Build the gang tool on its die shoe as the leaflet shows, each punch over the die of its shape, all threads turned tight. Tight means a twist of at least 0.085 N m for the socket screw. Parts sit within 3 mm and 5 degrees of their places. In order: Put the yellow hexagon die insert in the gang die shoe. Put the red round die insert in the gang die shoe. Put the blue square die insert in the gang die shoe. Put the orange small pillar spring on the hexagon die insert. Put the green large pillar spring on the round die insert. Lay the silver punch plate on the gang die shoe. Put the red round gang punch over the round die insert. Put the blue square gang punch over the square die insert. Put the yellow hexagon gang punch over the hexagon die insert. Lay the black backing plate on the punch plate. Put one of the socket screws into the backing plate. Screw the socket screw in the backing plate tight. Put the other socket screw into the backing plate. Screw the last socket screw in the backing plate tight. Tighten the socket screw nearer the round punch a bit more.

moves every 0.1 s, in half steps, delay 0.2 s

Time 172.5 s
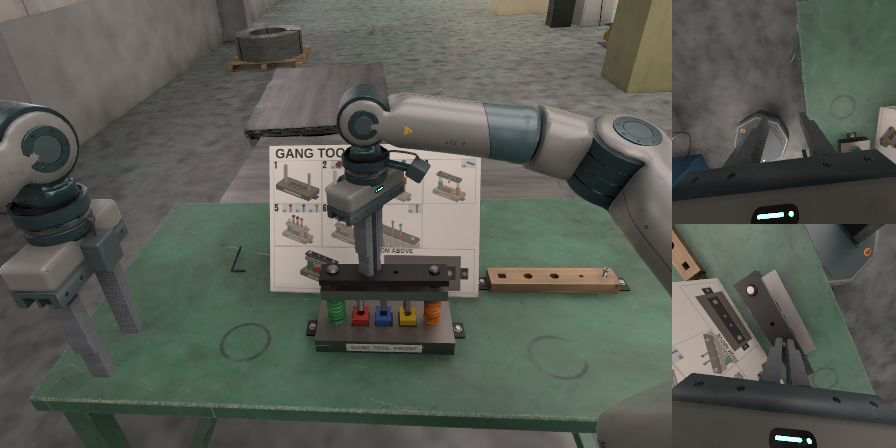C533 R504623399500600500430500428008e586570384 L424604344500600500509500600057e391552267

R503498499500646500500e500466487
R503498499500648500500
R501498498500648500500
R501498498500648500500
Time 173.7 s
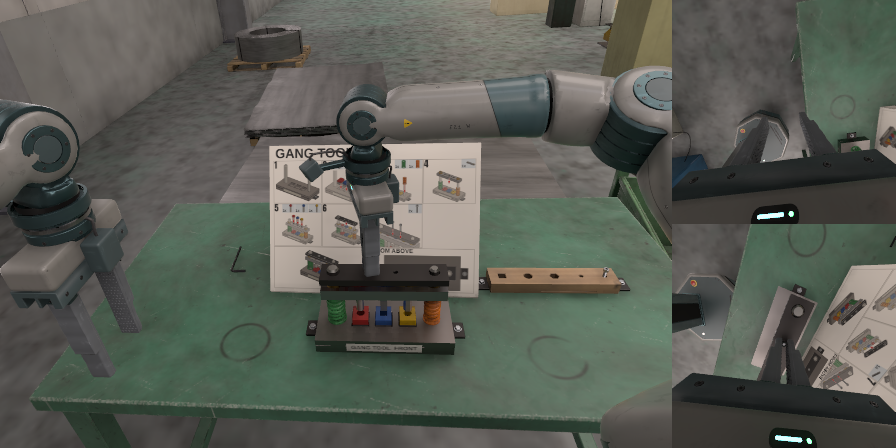C533 R504623398500600499507501600008e586553377 L424604344500600500509500600057e391552267

R500498500502648501500
R500498500502628501500
R503498499500596500500
R503498499500568500500
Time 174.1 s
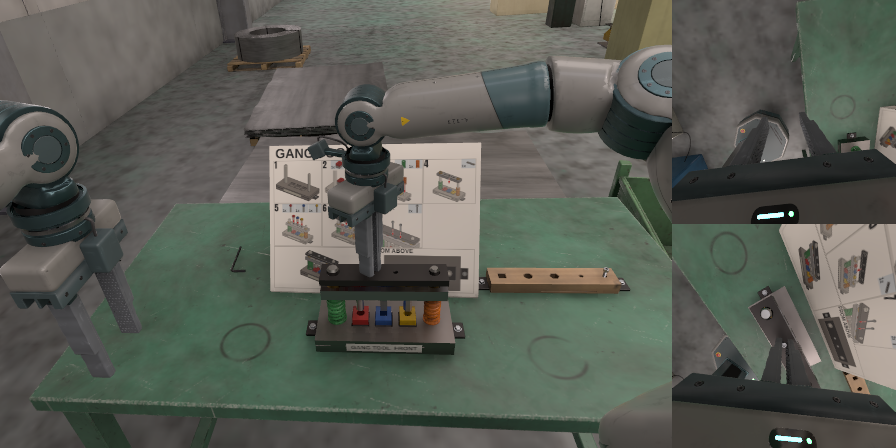C533 R504623399500600500581500558008e585546372 L424604344500600500509500600057e391552267

R501498498500556500500e487484488
R503498499500496500500
hold
hold
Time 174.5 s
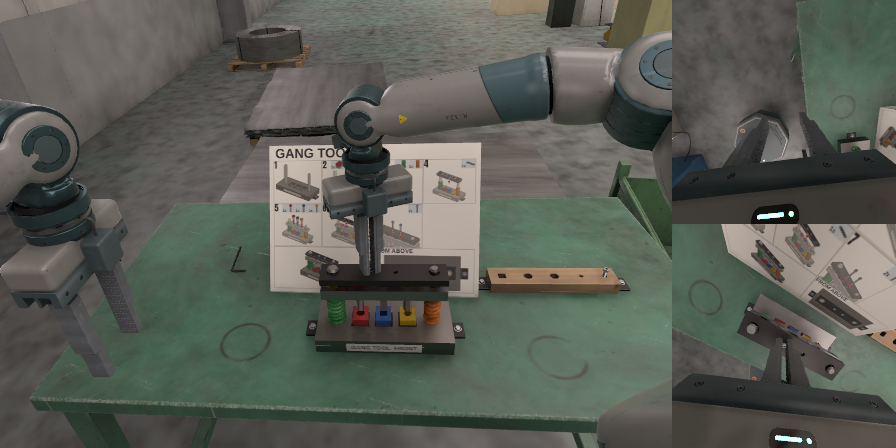C533 R504623399500600500598500520007e584544370 L424604344500600500509500600057e391552267

hold
hold
R503498499501500503513
R503496499
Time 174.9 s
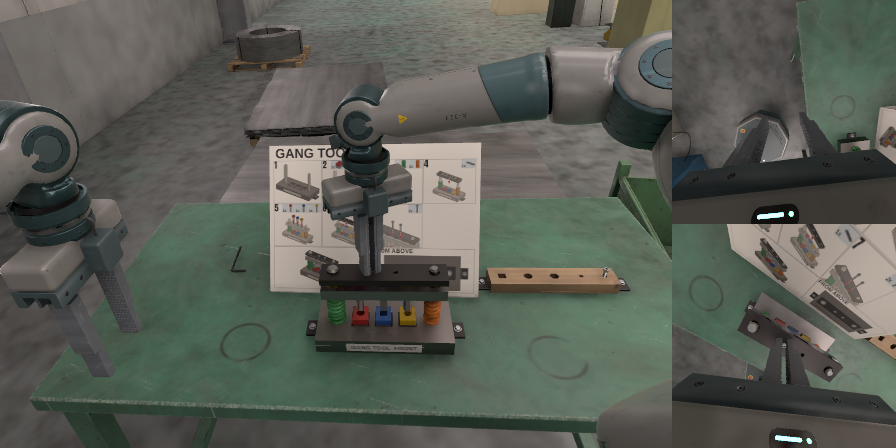C533 R504623399500600500595500532007e584545371 L424604344500600500509500600057e391552267

R504480499
R509462499
R525438502
R546426506
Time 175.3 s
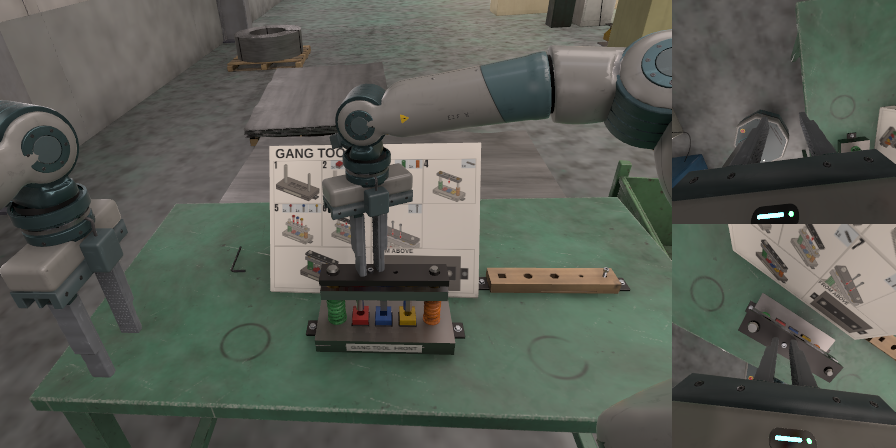C533 R504621399499600500595500532020e585543370 L424604344500600500509500600057e391552267

R580434513
R607456519500498500503
R627486523
R633506525
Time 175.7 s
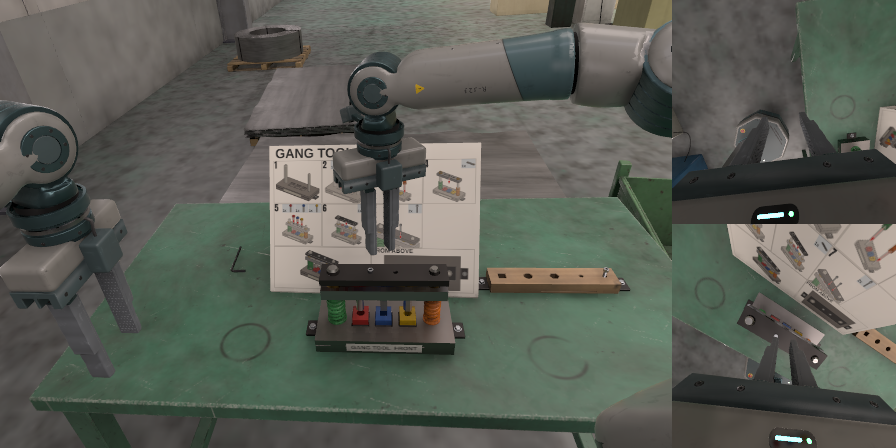C533 R513610400499600501595501532020e595539369 L424604344500600500509500600057e391552267

R633522523
R631530523e607520500
R631534523
R631536523499502497503
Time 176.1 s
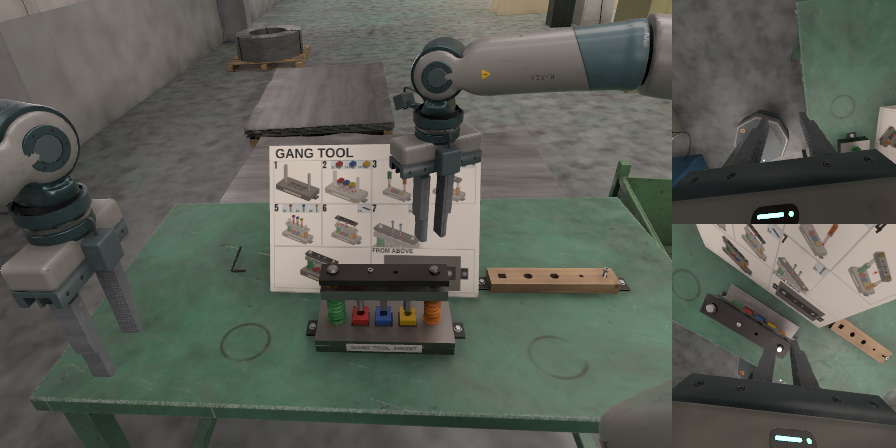C533 R535612405499600501595501532023e616541369 L424604344500600500509500600057e391552267

R631536523
R631538525
R631538525500500500500e597538485
R631536523e595538480
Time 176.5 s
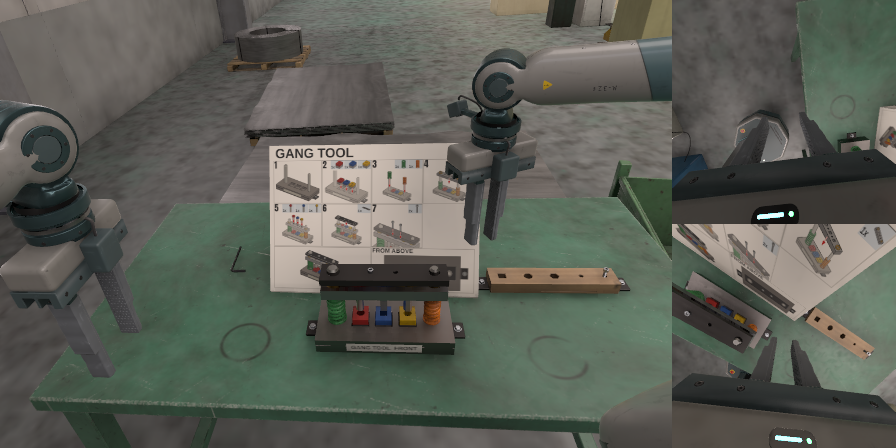C533 R557618409500600500595500532026e635547367 L424604344500600500509500600057e391552267

R629536522e591540476
R629536522500500500503e587544477
R629536524e581546475
R629538524501500498503e577550474
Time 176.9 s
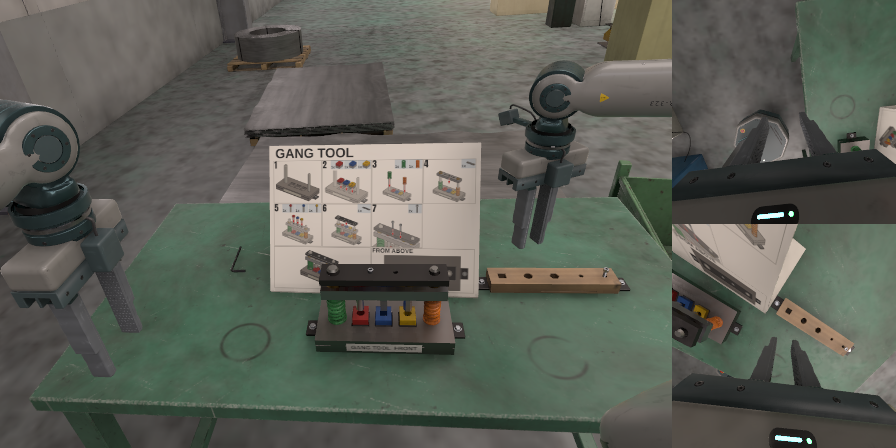C533 R579625413499600500595501532026e652554362 L424604344500600500509500600057e391552267

R621536522e574564479
R614536519e567564481
R600534517
R588532515
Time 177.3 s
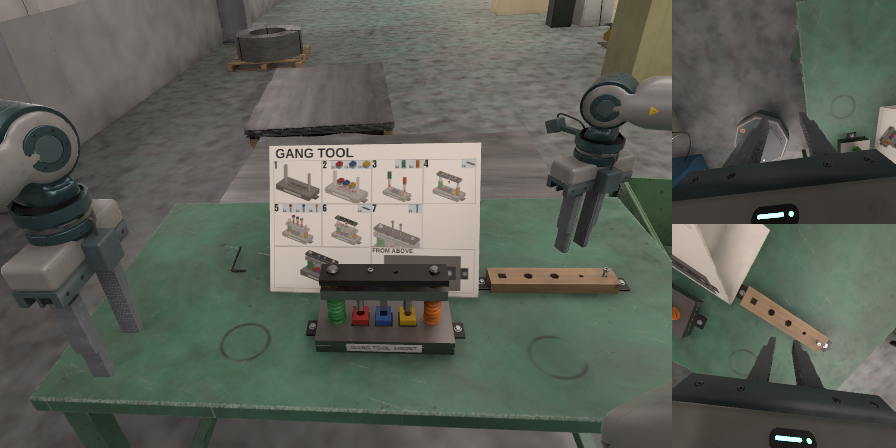C533 R601631417499600500595501532031e665564358 L424604344500600500509500600057e391552267

R570528512
R556528509
R536526505
R520524502
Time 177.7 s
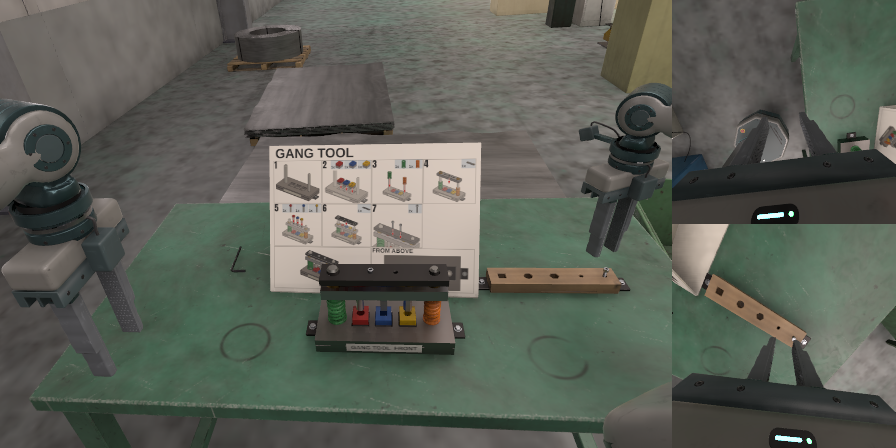C533 R615637419499600500595501532031e672570355 L424604344500600500509500600057e391552267

R508518501
R503512499
R501506498
hold
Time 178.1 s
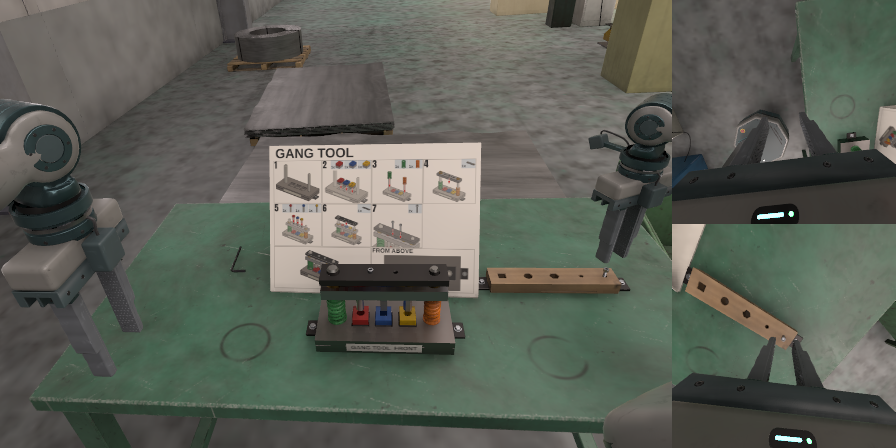C533 R619641420500600500595500532031e674572354 L424604344500600500509500600057e391552267

hold
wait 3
R497498497
hold
hold
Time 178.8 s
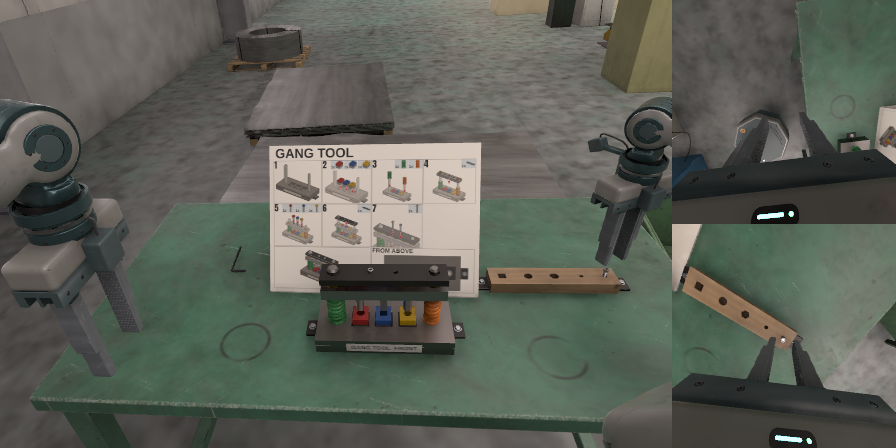C533 R619642420500600500595500532031e674573354 L424604344500600500509500600057e391552267

hold
hold
R501510498
R501522498
R501532498
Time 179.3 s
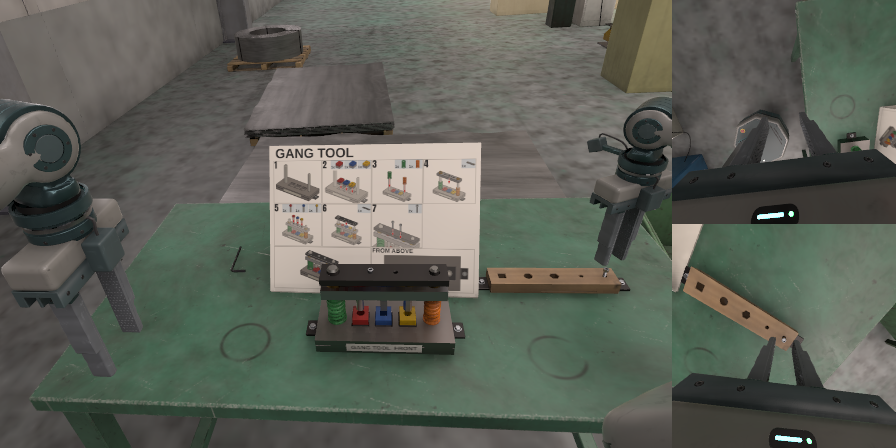C533 R619642420500600500595500532031e674573354 L424604344500600500509500600057e391552267

R501532498
R501526498
R501518498
hold
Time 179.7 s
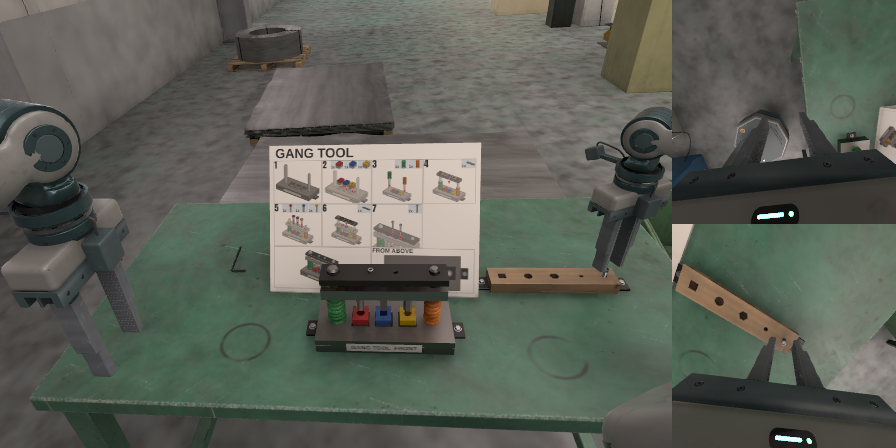C533 R619647420500600500595500532031e674575355 L424604344500600500509500600057e391552267

hold
hold
R499498497500500500469
hold
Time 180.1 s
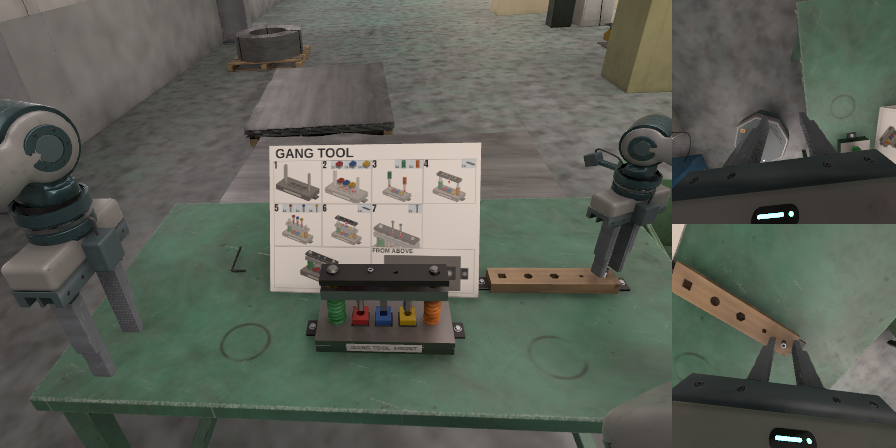C533 R619649420500600500595500532031e674576355 L424604344500600500509500600057e391552267

hold
hold
hold
hold
R501480498e494486500
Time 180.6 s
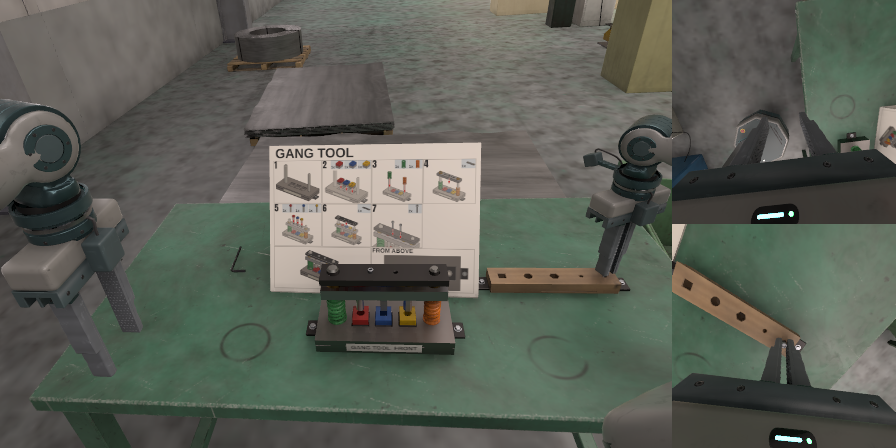C533 R619649420500600500595500532009e674575355 L424604344500600500509500600057e391552267

R501458498
R497426497500496500500
R491402495500490500500
R477382493500474500500
R459376489500456500500e464444508
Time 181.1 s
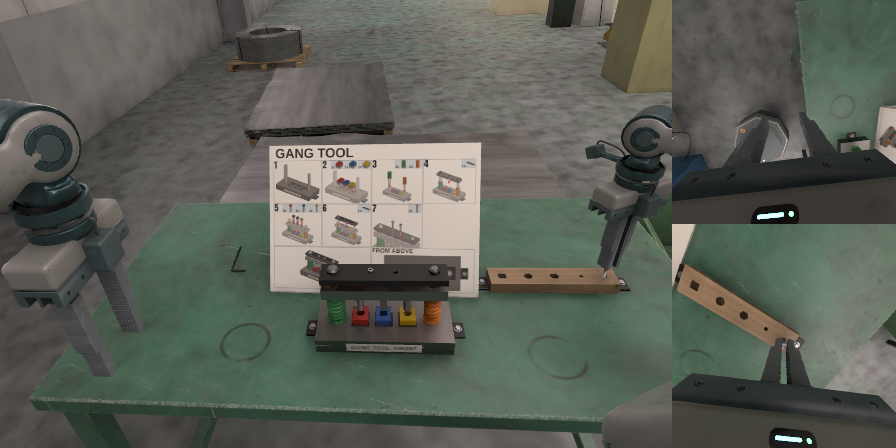C533 R619641420500600500594500533009e673571354 L424604344500600500509500600057e391552267

R438384484500434500500
R421398479500416500500
R409422475500404500500
R405444476500398500500
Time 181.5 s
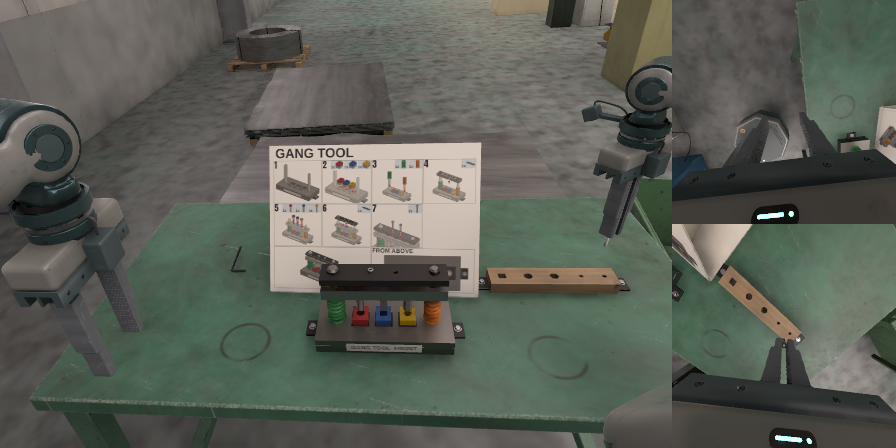C533 R611621418499600500581500558009e667562356 L424604344500600500509500600057e391552267

R403464476498398499500e439476533
R403476476498396499500e439480533
R403486474500396500500e439486535
R403490474500396500500e439494535
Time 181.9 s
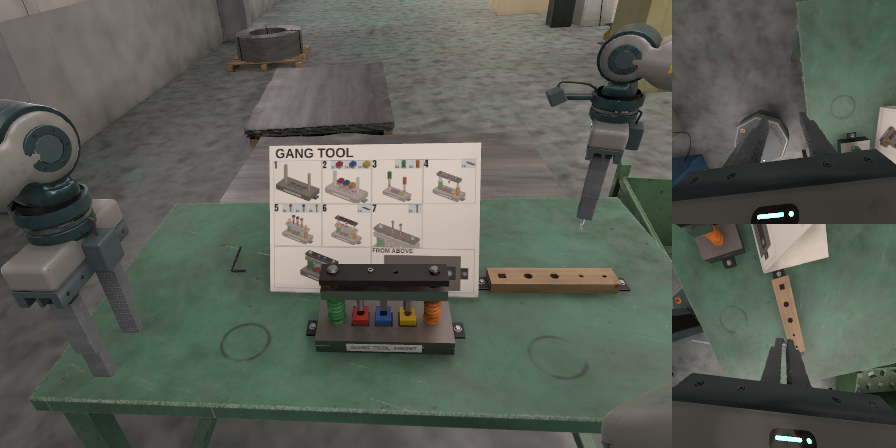C533 R595612415500600500534500594009e657558361 L424604344500600500509500600057e391552268

R403494476499396502500e438498537
R403496476499396502500e434500538
R403494476499396502500e432500535
R403494476500396500500e428502534
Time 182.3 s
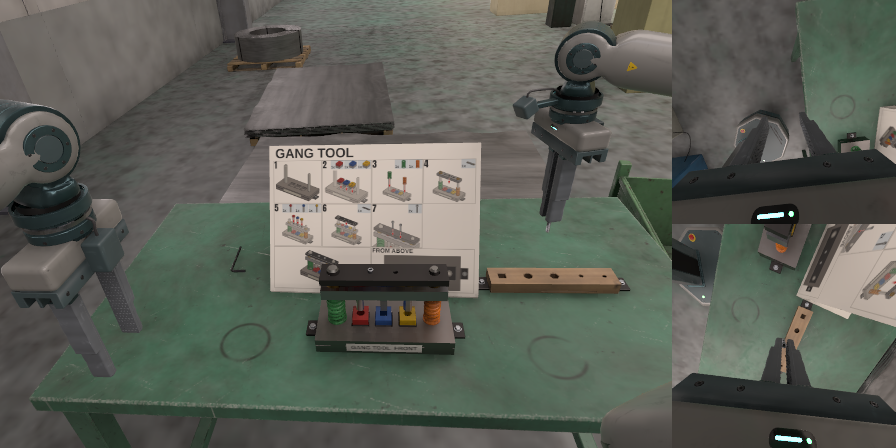C533 R578610411500600500472501596009e647556367 L424604344500600500509500600057e391552267

R403494476500396500500e424502535
R403496476500396500500e422506534
R405494476499396502500e421506532
R405496476499396502500e419510529
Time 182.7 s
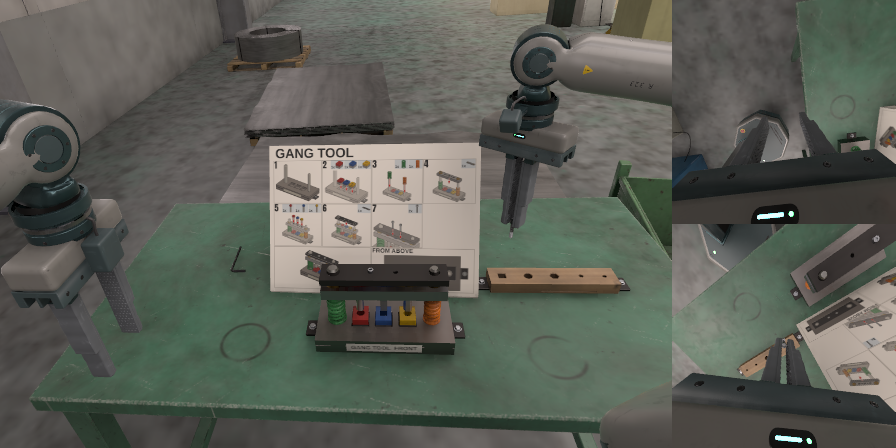C533 R560610407501600500421501562009e634556373 L424604344500600500509500600057e391552267

R405494476499396502500e416510526
R405496476500396500500e412512525
R405496476500396500500e411512522
R407498475500398500500e412514520
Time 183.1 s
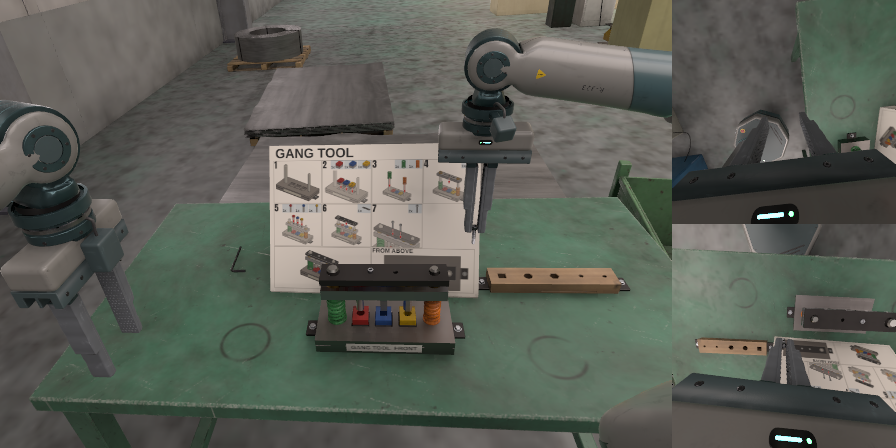C533 R544609404501600499400501504009e620557377 L424604344500600500509500600057e391552267

R413498477499404502500e415514515
R421500479501412503500
R430502482501422503500
R440504483502432501500
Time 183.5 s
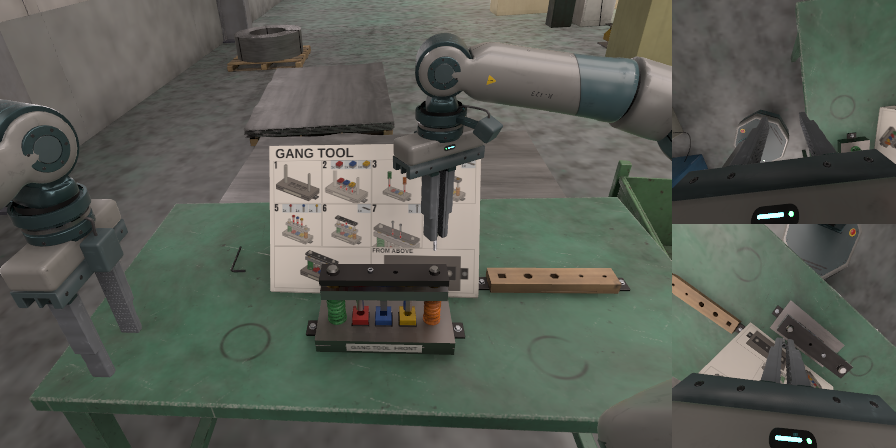C533 R527609400501600499415500447009e606559380 L424604344500600500509500600057e391552267

R452508487500446500500
R463512490500458500500
R477516493499474502500
R491518495
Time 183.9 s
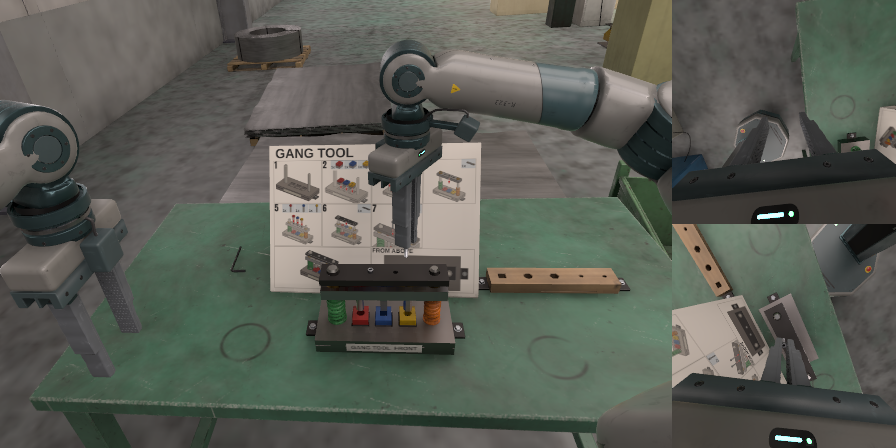C533 R517610398501600500442501419009e597562381 L424604344500600500509500600057e392552267

R499516497
R503512499
hold
hold
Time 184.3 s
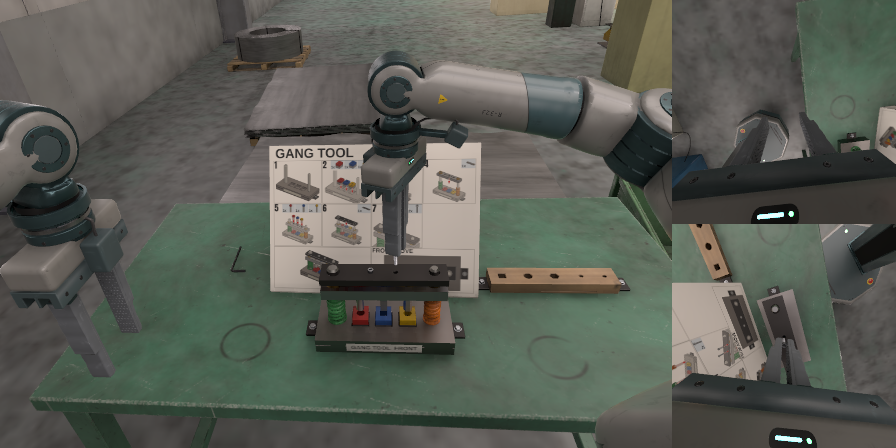C533 R514613398500600500449500414009e596564382 L424604344500600500509500600057e392552267

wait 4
R505498497
hold
hold
R504498499
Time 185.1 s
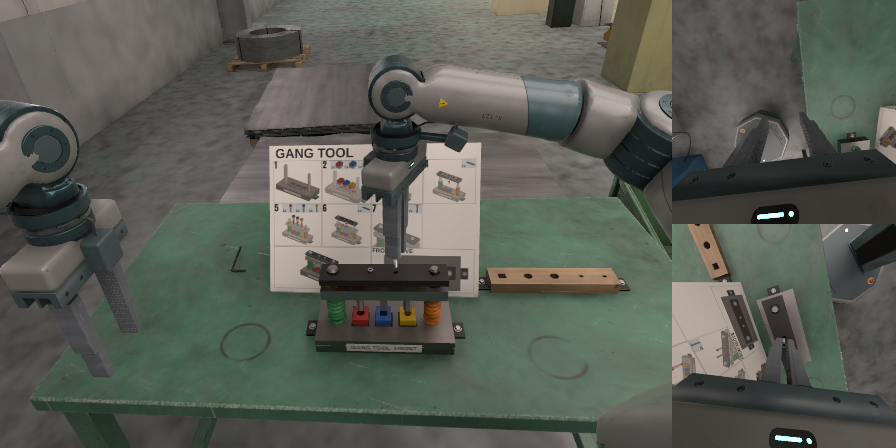C533 R515614398500600500449500414009e597564382 L424604344500600500509500600057e391552267

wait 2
R503502499
R501506498
R501510498
R501510498
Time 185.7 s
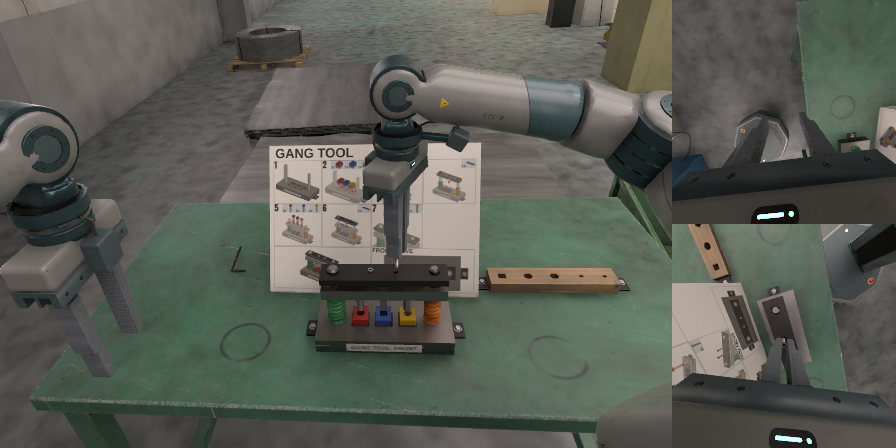C533 R515614398500600500449500414009e597565383 L424604344500600500509500600057e391552267

R503510497
R503510497
R503512497
R503512499
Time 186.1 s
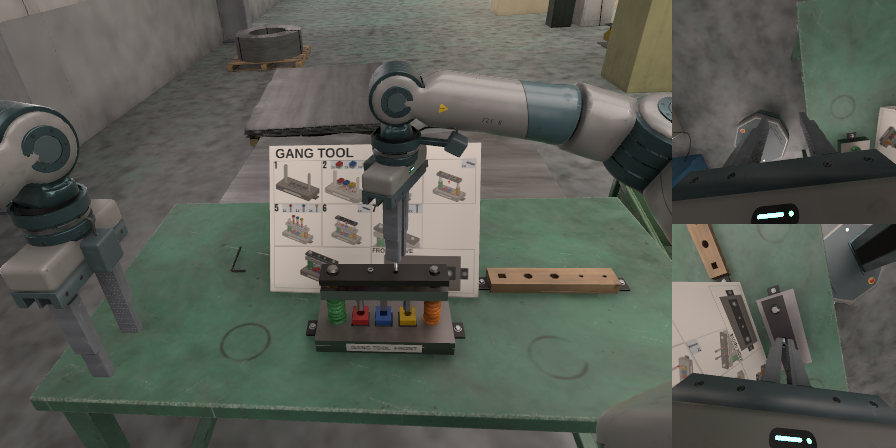C533 R515616398500600500449500414009e597566383 L424604344500600500509500600057e391552267

R503512499
R503510499
R503510499
R503512499
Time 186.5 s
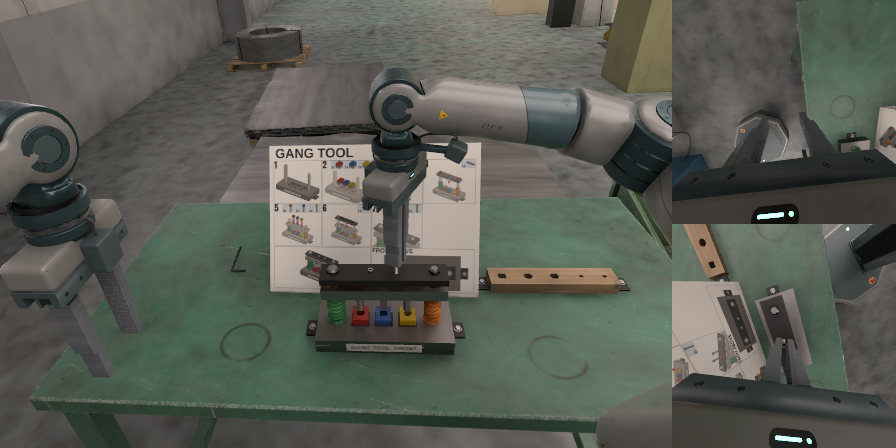C533 R515618397500600500449500414009e597567383 L424604344500600500509500600057e391552267

R503512499
R503512499
R504510499e497502501
R504510499
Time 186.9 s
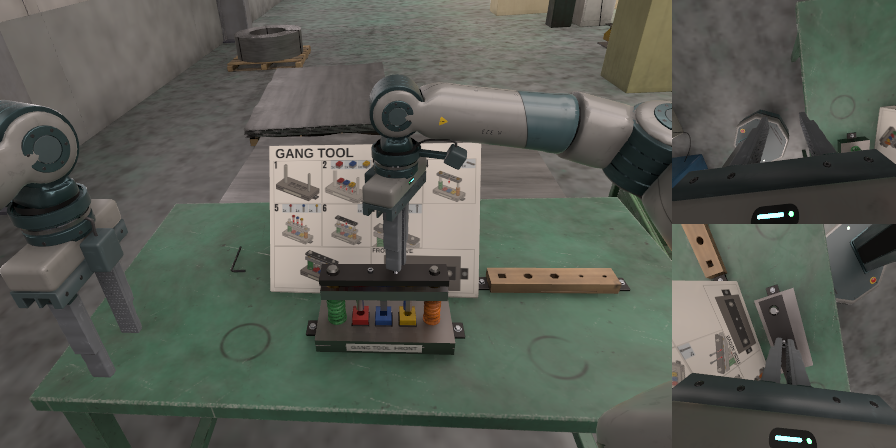C533 R515621397500600500449500414009e597568384 L424604344500600500509500600057e392552267

R503506499
R503504499
hold
hold
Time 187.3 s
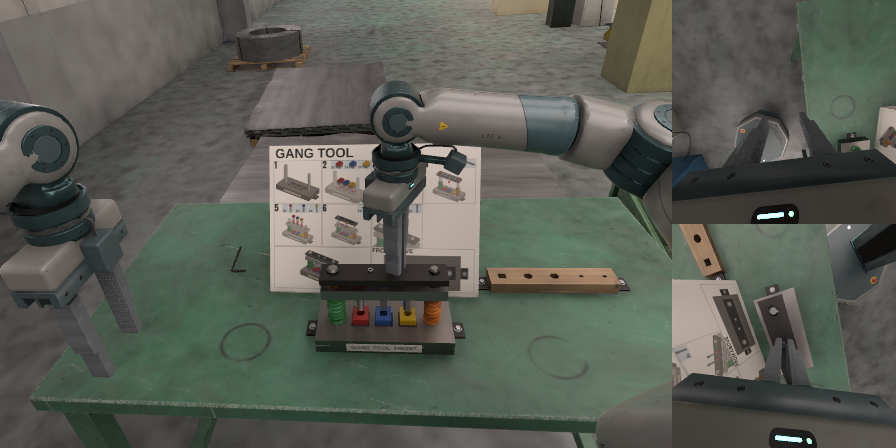C533 R515622397500600500449500414009e598568384 L424604344500600500509500600057e391552267

R504500499501546498500
R504500499501594498500
R503500499501628498500e499472489
R503500499500638500500
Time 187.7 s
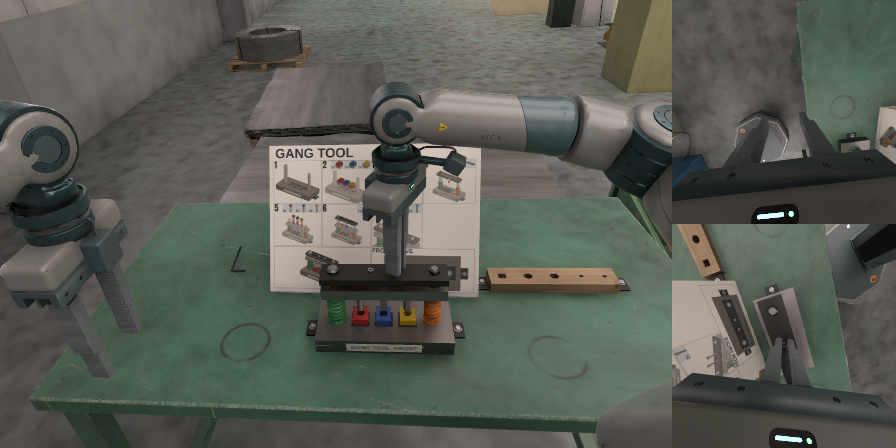C533 R514623397500600500438500422008e598567384 L424604344500600500509500600057e391552267

R504500499500642500500
R504500499500642500500
R504500499501642498500e496468486
R504500499501642498500
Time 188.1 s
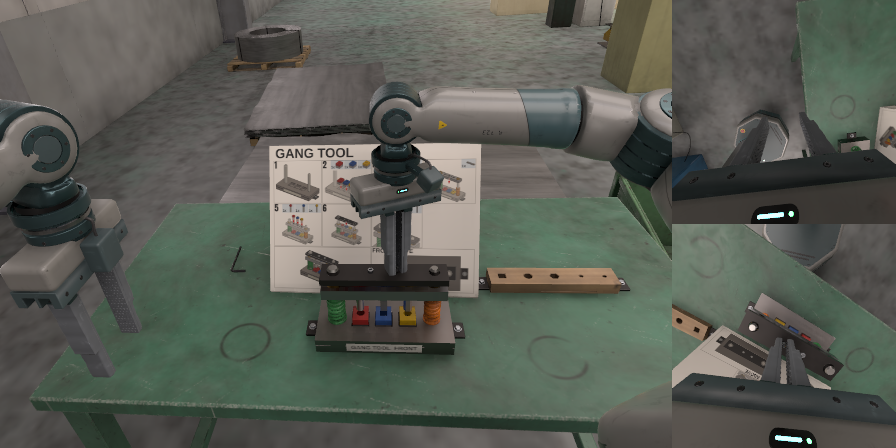C533 R514623397500600499400500491008e598562382 L424604344500600500509500600057e391552267

R504500499501642498500
R504500499500642500500e493462481
R504500499500642500500
R504500499500644500500
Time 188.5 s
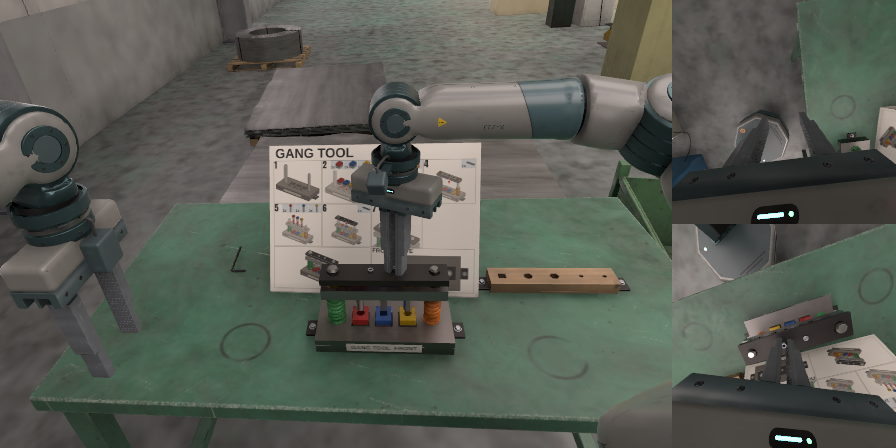C533 R514623397500600499427501569008e598556379 L424604344500600500509500600057e391552267

R504500499501644498500
R504500499501642498500e484460476
R504500499501642498500
R504500499501642498500
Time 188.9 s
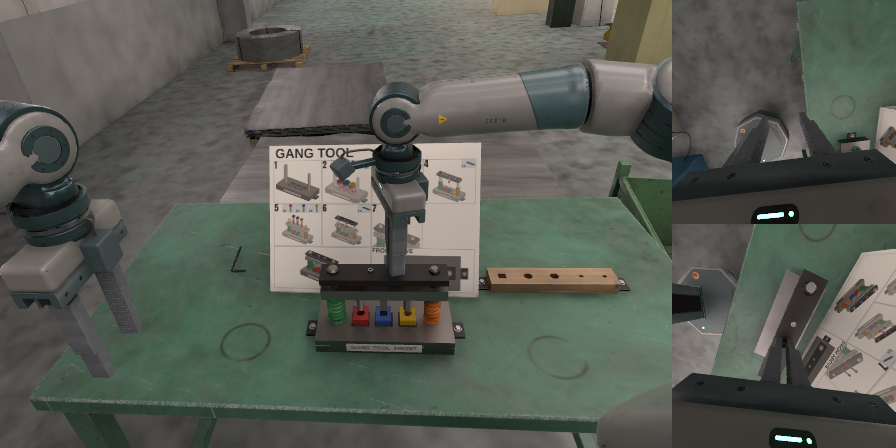C533 R514623397499600499504501600008e597549375 L424604344500600500509500600057e391552267

R504500499501642498500e479456468
R504500499501642498500
R504500499501642498500
R504500499501642498500
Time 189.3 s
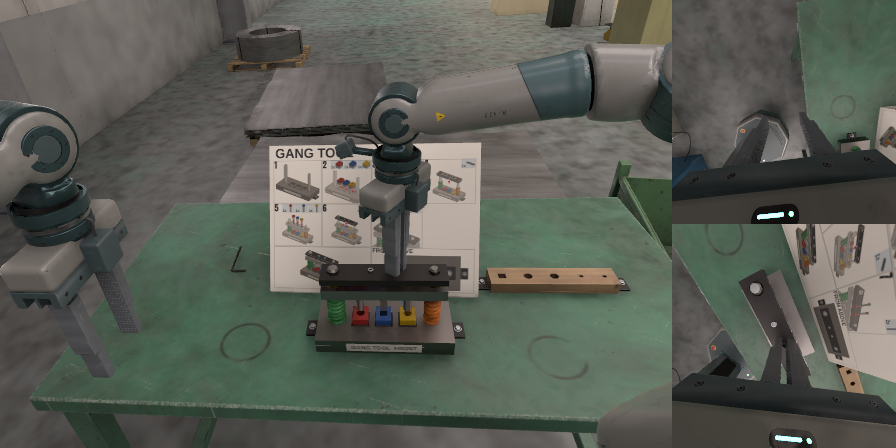C533 R514623397499600500578501563008e595541370 L424604344500600500509500600057e392552268

R504500499501642498500e467454460
R503500499500642500500
R503500499501642498500
R503502499501642498500
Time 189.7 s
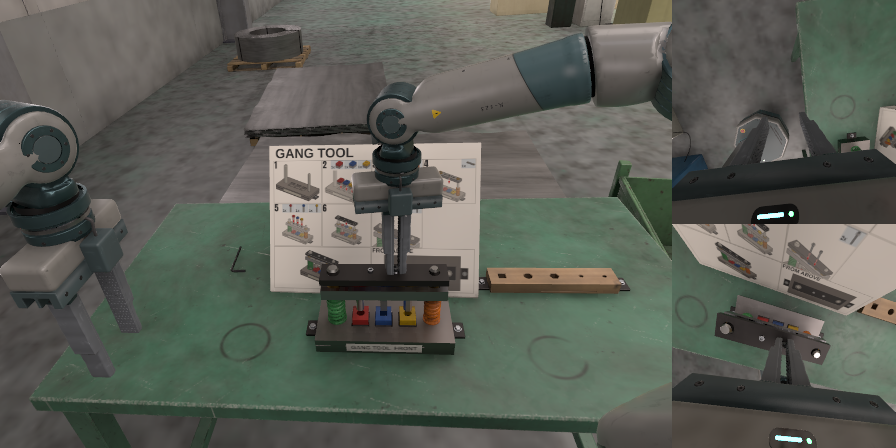C533 R514623398499600500599501483008e590534363 L424604344500600500509500600057e392552268

R503502499501642498500
R503502499501634498500e449464450
R503500499501594498500
R503500499501550498500
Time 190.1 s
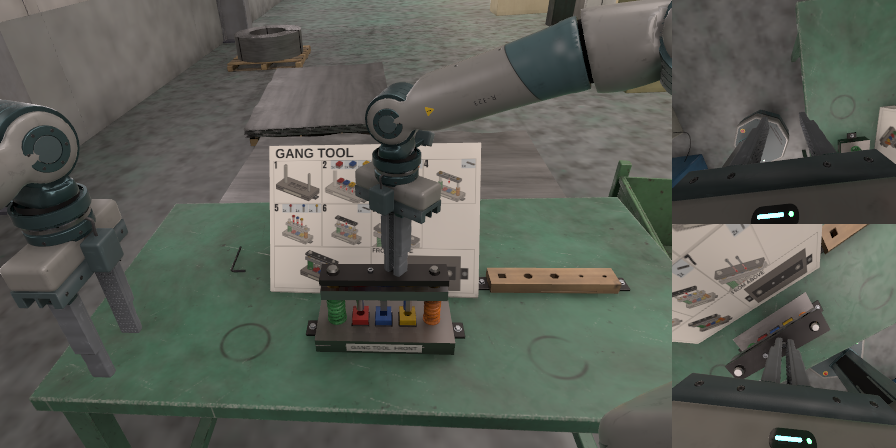C533 R515623397500600500553500415008e584527355 L424604344500600500509500600057e392552268

hold
hold
hold
hold
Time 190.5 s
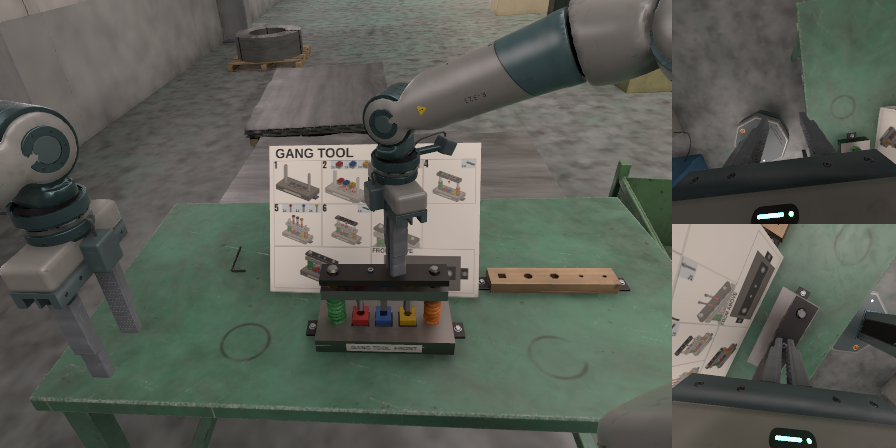C533 R515623397500600500523500403008e580525352 L424604344500600500509500600057e392552268

R503500499500498500510
hold
hold
hold
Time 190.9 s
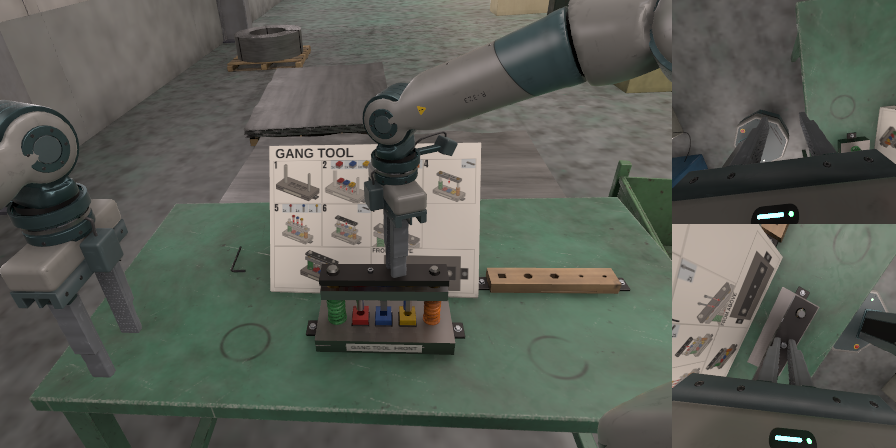C533 R515623398501600500523500403018e580525352 L424604344500600500509500600057e391552268

R503498497500472500500e524522531
R503500497500426500500e560562576
R503500499499386502500e572582592
R503498503499366502500
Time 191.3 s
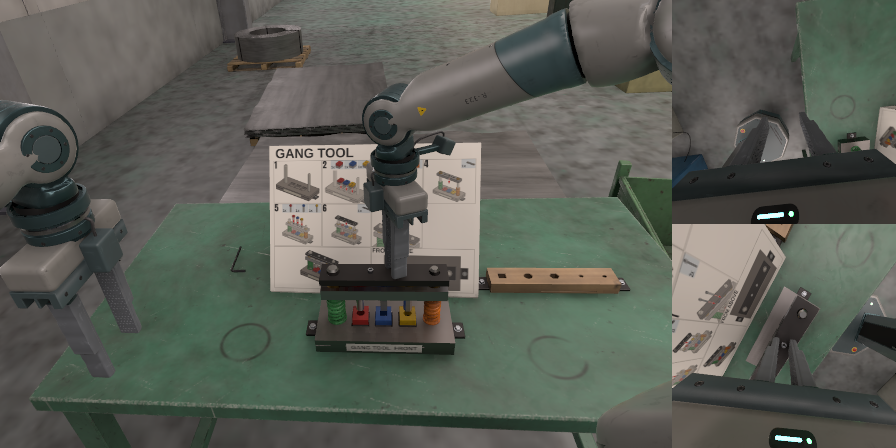C533 R514623397501600500539500408018e584528357 L424604344500600500509500600057e391552267

R503496503501358503500
R501496498502356501500
R501498496500354500500
R503498497500356500500
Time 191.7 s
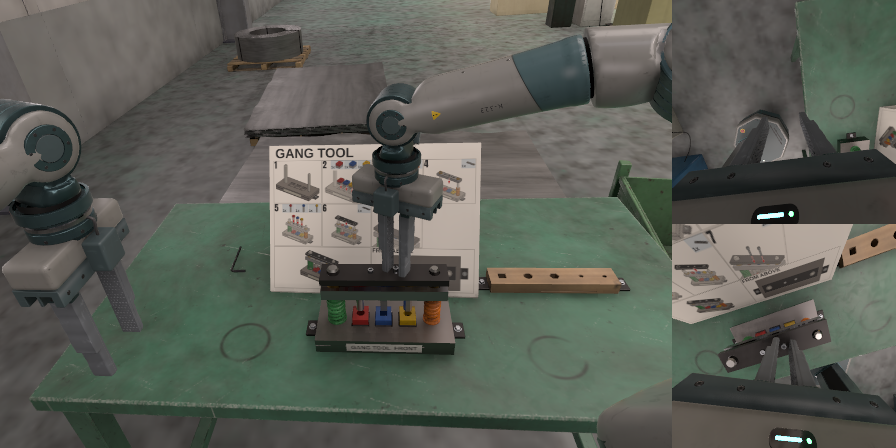C533 R515623398500600500594500466018e594539368 L424604344500600500509500600057e392552267

R504500499500356500500
R504498499500356500500e511546531
R503498499500354500500
R501498498500354500500
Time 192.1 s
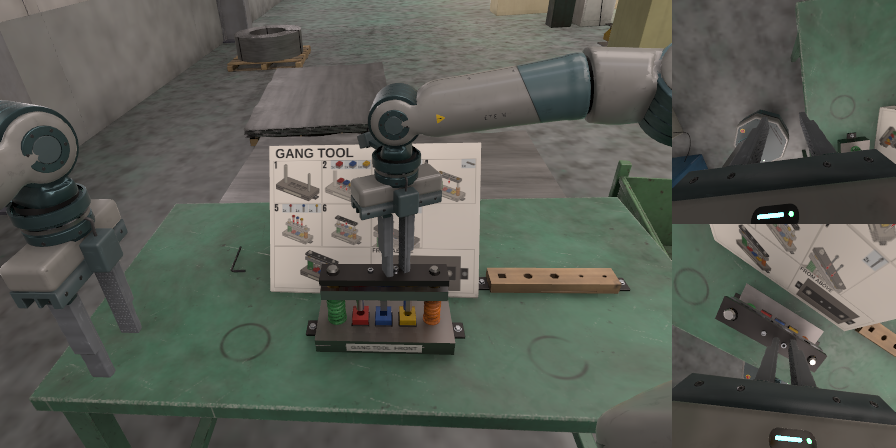C533 R515623398500600500587500549018e597548374 L424604344500600500509500600057e391552267

R503498499500354500500e503544524
R503498499500356500500
R503498499498358499500
R503500499498364499500e498530514
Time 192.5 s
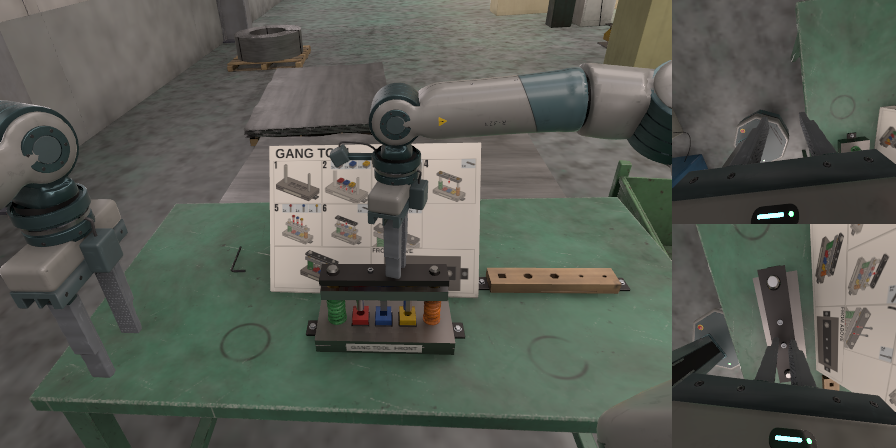C533 R515623398500600500518500598018e598555378 L424604344500600500509500600057e391552267

R503500499500368500500
R503498497500366500500e497522510
R503498497500360500500
R503498499500356500500
